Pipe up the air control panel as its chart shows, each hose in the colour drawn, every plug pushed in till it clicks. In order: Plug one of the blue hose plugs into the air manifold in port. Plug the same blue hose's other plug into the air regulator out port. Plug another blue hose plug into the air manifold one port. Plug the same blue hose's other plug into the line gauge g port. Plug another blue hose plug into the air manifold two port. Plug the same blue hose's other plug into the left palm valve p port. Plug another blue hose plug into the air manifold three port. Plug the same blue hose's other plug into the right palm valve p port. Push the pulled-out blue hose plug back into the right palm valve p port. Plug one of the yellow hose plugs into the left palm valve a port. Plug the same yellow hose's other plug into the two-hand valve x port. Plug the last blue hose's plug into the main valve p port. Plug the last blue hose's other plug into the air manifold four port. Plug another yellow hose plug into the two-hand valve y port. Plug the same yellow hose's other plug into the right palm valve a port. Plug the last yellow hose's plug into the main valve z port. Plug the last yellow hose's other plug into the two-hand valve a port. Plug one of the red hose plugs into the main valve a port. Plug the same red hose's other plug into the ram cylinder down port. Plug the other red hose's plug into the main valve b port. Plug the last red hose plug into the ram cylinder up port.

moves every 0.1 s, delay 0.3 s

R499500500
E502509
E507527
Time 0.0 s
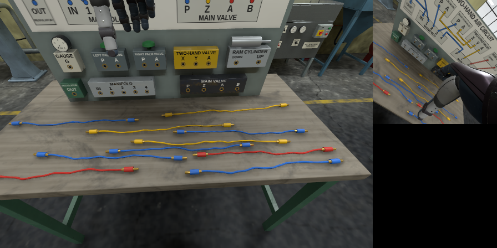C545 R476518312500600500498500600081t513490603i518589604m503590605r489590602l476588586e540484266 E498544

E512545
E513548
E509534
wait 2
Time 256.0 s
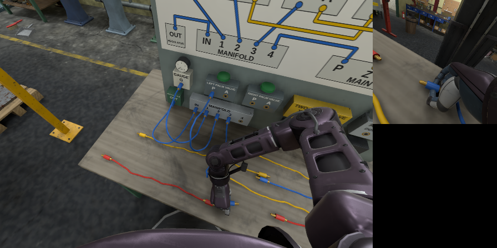C556 R535663272536593489476497403004t514525591i516547593m505536555r492533549l482534544e571581299 E502556

R501484508499517499500t501513493i503484488r500501499
R502489510498519499500i503484489m500501499l500501499
R503492511498520499500t501509495i503487491
R503493511498520499500r499501499
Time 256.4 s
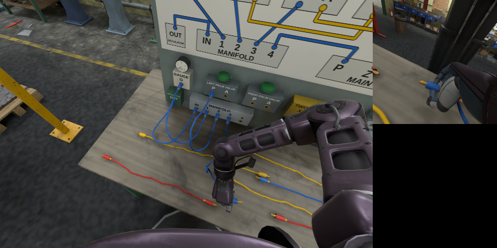C556 R535653273534592482462497408004t514525591i515547592m505537553r492534548l482535543e577574299 E502556

R502493511499521499500
R502493510499520500500e516492489
R503493510499520500500t502512495i503486492e516492488
R503493511498520500500
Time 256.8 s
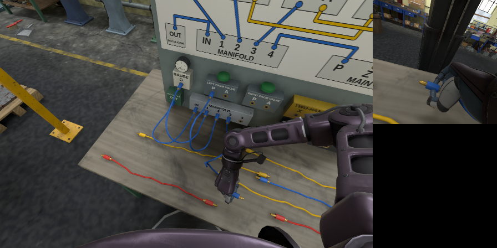C556 R536649277529591471438495422005t514525590i515547592m505538552r491536547l482536543e584572294 E502556

R503493511498520499500
R503493510498520499500
R503493510499520499500
R503493510499521499500t502512494i503485491
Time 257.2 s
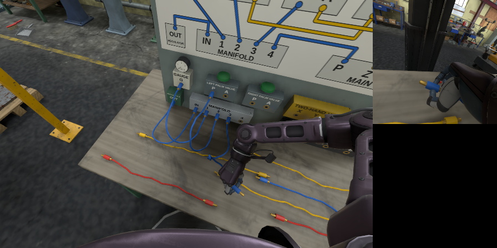C556 R537646281520591463419494442005t514525591i515547593m505538552r491536547l482536542e591569289 E502556

R502493511499521500500
R503493511498520500500
R503492510498520499500
R503492510498520499500e511494486
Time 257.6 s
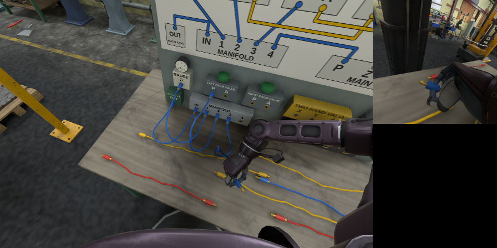C556 R538644285509590457406494467005t514525591i515547593m505538552r491536547l482536542e596567283 E502556

R503493510499520499500e511492486
R503493510499520500500e510493486
R503493510498520500500
R503493510498520500500
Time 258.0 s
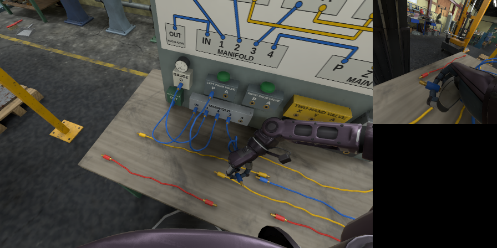C556 R539641290497589454400494494005t514525591i516547593m505538552r491536547l482536542e601566278 E502556

R503493510498520499500
R503493510499520499500
R503492510499520499500
R503492510499520500500
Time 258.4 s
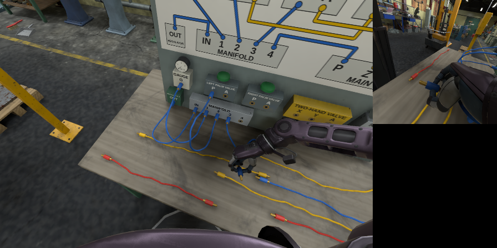C556 R541638294485588454403495522005t514525591i516547593m505538552r491536547l482536542e605563272 E502556

R503493510499520500500
R503493510498521499500
R502494508498516499500
R500497504499508500500
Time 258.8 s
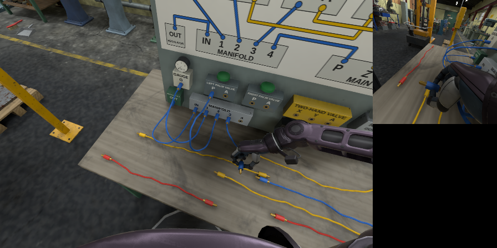C556 R542635298473587459412496548005t514525591i516547593m505538552r491536547l482536542e608562266 E502556

R499499501
hold
hold
hold
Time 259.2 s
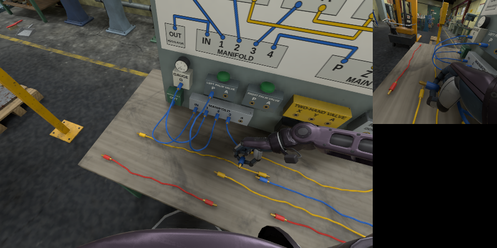C556 R542633301467586462423498563005t514525591i516547593m505538552r491536547l482536542e610560262 E502556

hold
Re501508494
Re502513489
Re502514488
Re501512490
Re500513491
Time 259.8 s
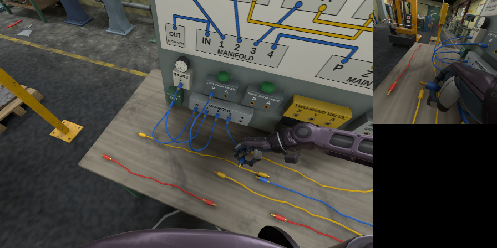C556 R542633301466586462422497563005t514525591i516547593m505538552r491536547l482536542e610561261 E502556

Re500512491
Re500512491
Re499513491
Re499514490
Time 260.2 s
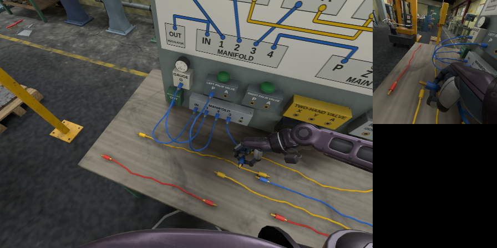C556 R543633301467586462422498563005t514525591i516547593m505538552r491536547l482536542e610566257 E502556

Re498514491
Re498515490
Re497517490
Re496519489
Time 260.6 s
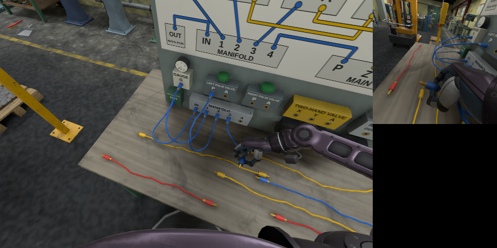C556 R543633301466586462423498563005t514525591i516547593m505538552r491536547l482536542e610572254 E502556

Re494521489
Re492523488
Re492520490
hold
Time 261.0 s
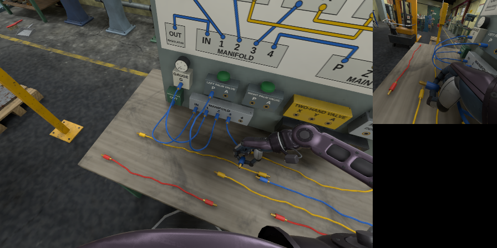C556 R543633301466586462423497563005t514525591i516547593m505538552r491536547l482536542e608578250 E502556

hold
hold
B500502498
B499510490
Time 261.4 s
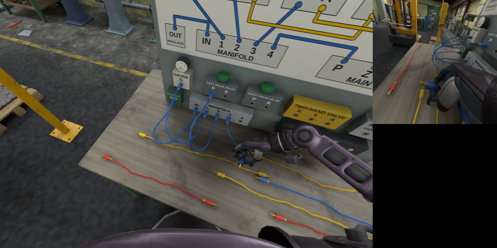C556 R543634301466586462423498563005t514525591i516547593m505538552r491536547l482536542e606586246 E502556

B499523477
B499538464
B498549453
B498556445
B499560441
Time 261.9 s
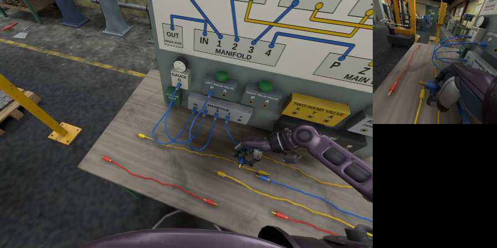C556 R541634301466586462423497563005t514525591i516547593m505538552r491536547l482536542e603586246 E502556

B499560441
B499555446
B499546454
B499535465
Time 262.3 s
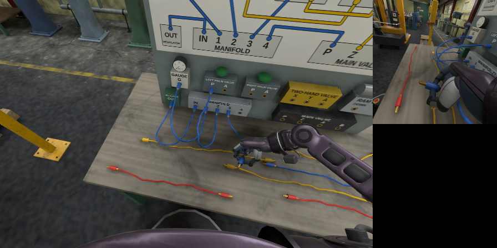C556 R542633301467586462423497563005t514525591i516547593m505538552r491536547l482536542e605586247 E502556

B499520480
R502501501500500500500
hold
hold
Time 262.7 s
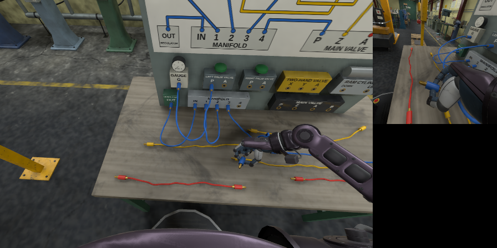C556 R543633301467586462423498563005t514525591i516547593m505538552r491536547l482536542e607586247 E502556

R499499500
hold
hold
hold
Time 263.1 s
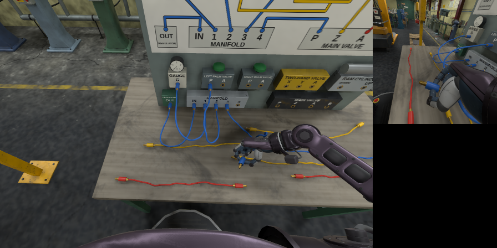C556 R543634301466586462423497563005t514525591i516547593m505538552r491536547l482536542e605586246 E502556

hold
R501498505495506502500
R502496510490512503500
R503495514488515504500
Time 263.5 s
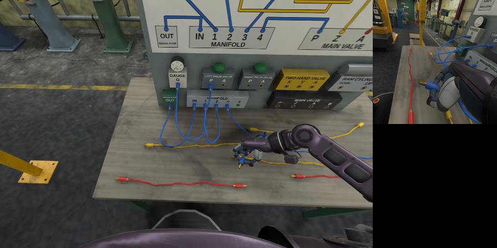C556 R543633301467586462423498563005t514525591i516547593m505538552r491536547l482536542e606586246 E502556

R504495514487516504500
R504495513487515504500
R504494513488515504500
R503495513488515504500
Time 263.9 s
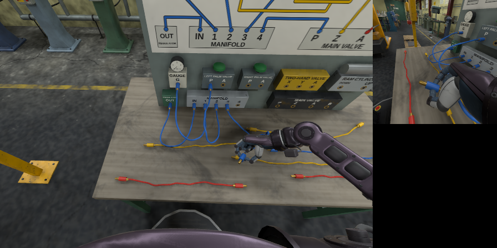C556 R543632304458581458431502573005t514525591i516547593m505538552r491536547l482536542e605586247 E502556

R503495512488516504500
R504495512487516504500
R504495513488516504500
R504495513488515504500
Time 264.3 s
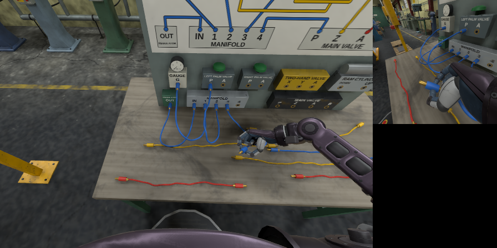C556 R545630310445570455447512584005t514525591i516547593m505538552r491536547l482536542e605586249 E502556

R503495512488515504500
R503495512487515504500
R503495512487516504500
R503495513488516504500
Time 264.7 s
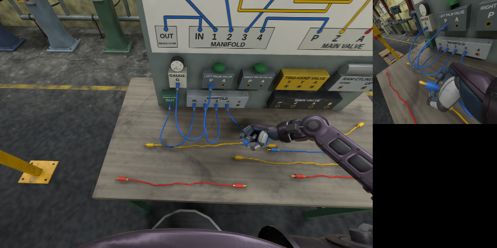C556 R546627315431559458466525590005t514525591i516547593m505538552r491536547l482536542e605586250 E502556

R504495512488516504500
R504495512488515504500
R503494512487515505500
R503494512488515504500
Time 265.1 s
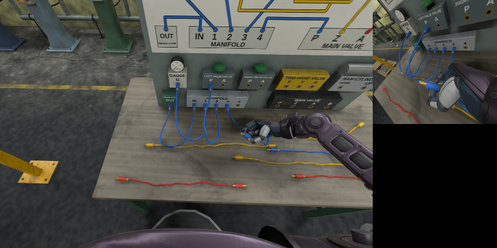C556 R547625320420548464483540590005t514525591i516547593m505538552r491536547l482536542e605585251 E502556

R503495512488516504500
R503495512488515504500
R503494512487515505500
R503494512487515504500
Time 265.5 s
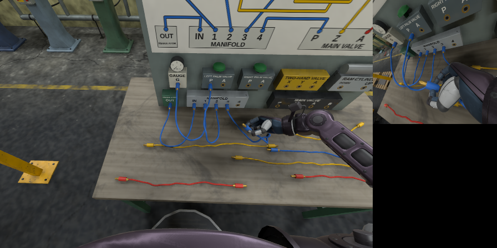C556 R549623325410537475499554584005t514525591i516547593m505538552r491536547l482536542e605584252 E502556

R503495512487516504500
R503495512488516504500
R503494512488516504500
R503494512488515504500
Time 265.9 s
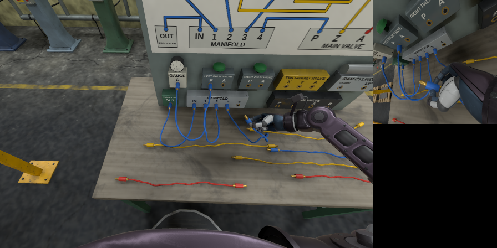C556 R550620331405528489512568572005t514525591i516547593m505538552r491536547l482536542e606583253 E502556

R502494512487515504500
R502494512487515504500
R502494512487515504500
R503495512487516504500
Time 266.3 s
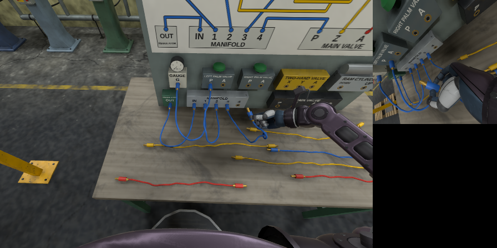C556 R552618336403522506521580556005t514525591i516547593m505538552r491536547l482536542e606582255 E502556

R503494512488516504500
R502494512488515504500
R502495512487515504500
R502495514487515504500
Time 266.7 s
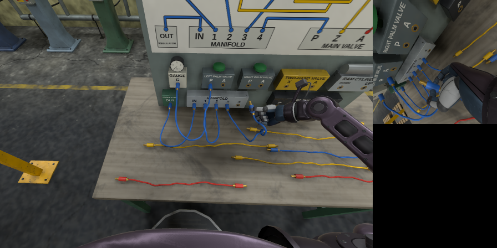C556 R554616342404518523526590535005t514525591i516547593m505538552r491536547l482536542e606580257 E502556

R502496515488516504500
R501499518488516504500
R500502521488515504500
R500505526488515504500
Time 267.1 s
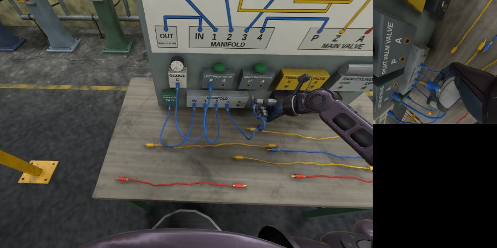C556 R555614347410518539525596513005t514525590i516547593m505538552r491536547l482536542e605580261 E502556

R499507527488514504500t502515493i504482488
R499506518492509502500t502517491i504480486
Rt503519489i505478483
Rt503519490i505479484
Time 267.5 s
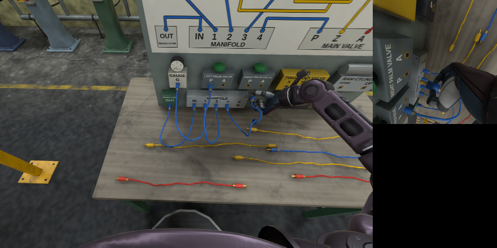C556 R556615357419521554520598492005t514525590i516547593m505538552r491536547l482536542e601582268 E502556

Rt502514493i504483488r500501499
Rt501512495i503485490r500501500
Ri503484490
hold
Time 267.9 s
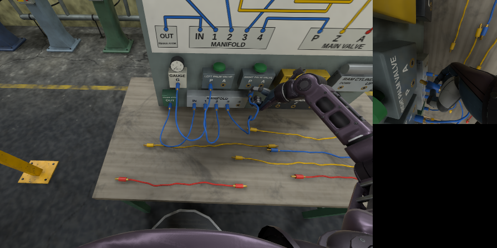C556 R556616361423523559517597484004t514526590i515547593m505538552r491536547l482536542e598583272 E502556

R498499500
R494499503e499497504
R490498507
R492498509
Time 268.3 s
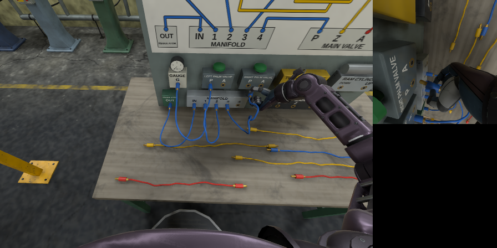C556 R556616361423523559517597484004t514526590i516547594m505538552r491537547l482536542e598583272 E502556

R496499508
R499500507
R499499507
R499499504
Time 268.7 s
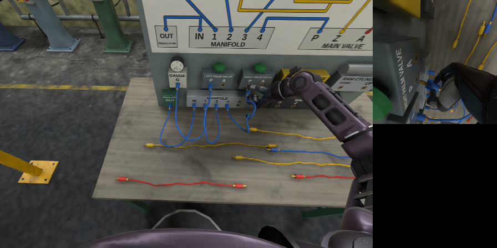C556 R554616364423523559517597484004t514526590i516547594m505538552r491537547l482536542e596582275 E502556

R499499502500501500500
Rt502514493i504481487
Rt502517491i504479484
Rt503519490i505478482
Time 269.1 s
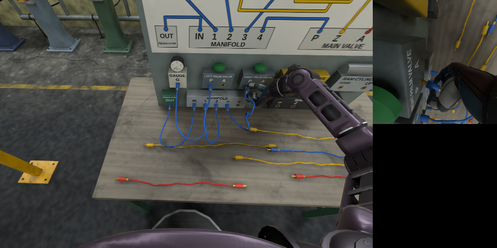C556 R554616366423523559517597484004t514526590i516547594m505538552r491537547l482536542e595582277 E502556

R501499500501500500500t503522487i506475478
R504499501502500500500t504524485i507474476
R507499502503499500500
R509499503503499500500
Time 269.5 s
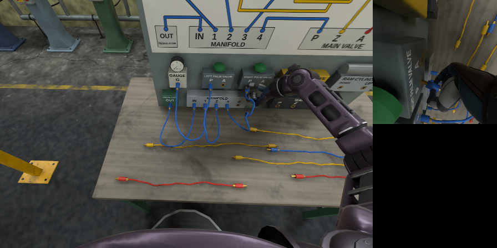C556 R554616367423523559517597483004t514526590i515547594m505538552r491537547l482536542e595582278 E502556

R508499504503500500500
R506499506501501500500
R504498508
R503498509498501499500
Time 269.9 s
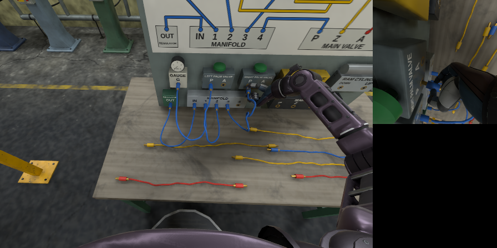C556 R556616367422521559517598486003t513527590i515548594m505538552r491537547l481536542e595583277 E502556

R503498511497502499500
R503498512497502500500
R502499512497502500500
R502499511497501500500t506524485i507472475
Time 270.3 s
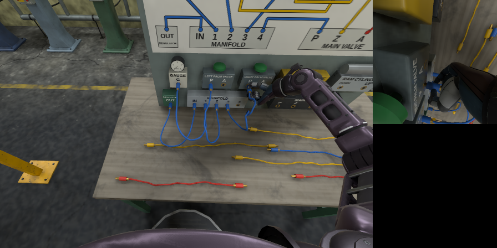C556 R557616369422522559517598486003t512527590i515548594m505538552r491537547l481536542e594583279 E502556

hold
R502499509
hold
hold
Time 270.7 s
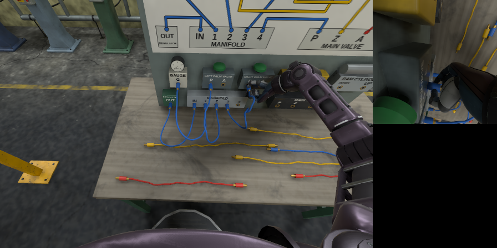C556 R557616371422525558517597481003t511528590i515548594m505538552r491537547l481536542e592582283 E502556

R502500502503501500500
R501500496506500500500
R501500495505500500500
R501499495
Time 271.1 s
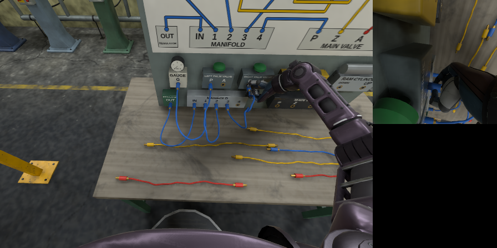C556 R557616371422525558517597481003t510528590i515548594m505538552r491537547l481536543e592582284 E502556

hold
hold
Ri507474477
Rt504517489i505480483m500499503r500499502l501499502
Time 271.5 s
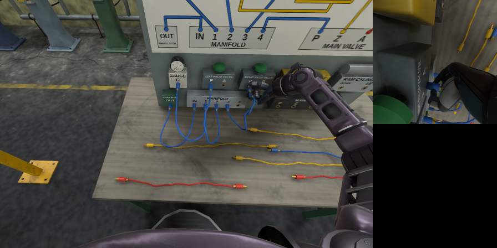C557 R557616368422522559516598486003t512527590i515548594m505538552r491537547l482536542e594583278 E502556

Rt502503497i501497494m500499505l501497503
Rt501493501i499510497m500498507r500498507l500499505
Rt501491501i499512497m500499504r500499504l500499506
Rt501490502i499512499m500500502r500499504l500499506
R498500499t500496499i499505500m500500504r500500502
Rt500500499r500500502l500500503
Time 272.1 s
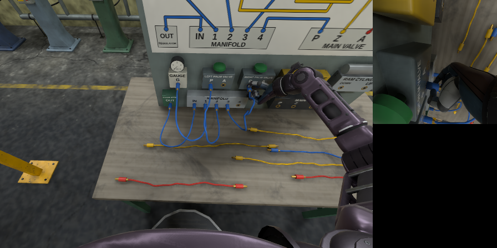C557 R557616368422522559516598486006t513526590i515551592m505537557r491535550l482533545e594582278 E502556

R500499499i500499500
R511496494r500499501
R523493490501500499500
R526490486502498498500
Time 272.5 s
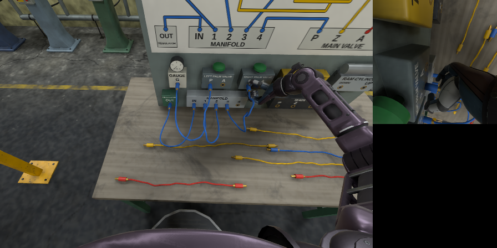C556 R557616368422522559516598486019t514518591i514561591m505536562r491534554l482532551e594583278 E502556

R523488483504496496500l500500499
R515486480506493494500
R509486479508491491500
R505487478509489490500l500500499
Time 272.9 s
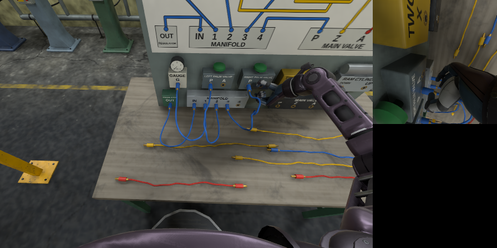C556 R564614365422522559518598487018t514518590i514561591m505536563r492534556l482533552e598581274 E502556

R504489479510488489500
R503493482511487489500
R504498485511487489500
R505502488510487489500
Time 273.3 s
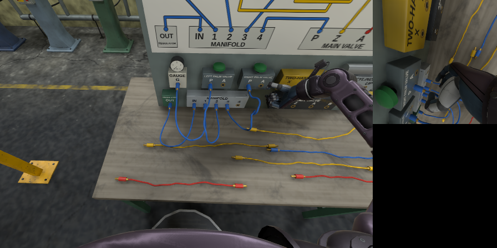C556 R569609357418525552529596499017t514519590i514561591m505536563r492533555l482533551e604577266 E502556

R506506490510487488500
R507511493511487488500
R507515496511487488500
R509518498511487489500
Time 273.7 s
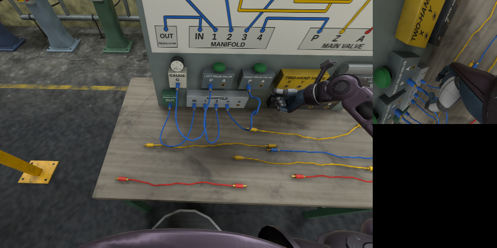C556 R571608351415531542542589519017t514519590i514561591m505536563r492533555l482533550e607574260 E502556

R509519500510487488500
R509520500510487488500
R508520500511487488500
R509521499511488489500
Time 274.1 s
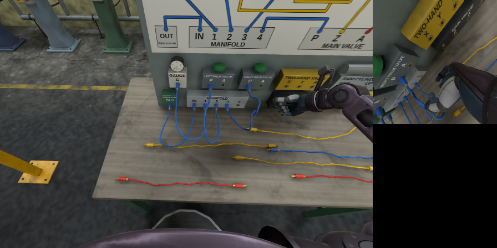C556 R575614348414540531550577540017t514519590i514561591m505536563r492533555l482533550e608574257 E502556

R509520500511488488500
R509519500511488488500
R508520500511487488500
R508520499510487488500
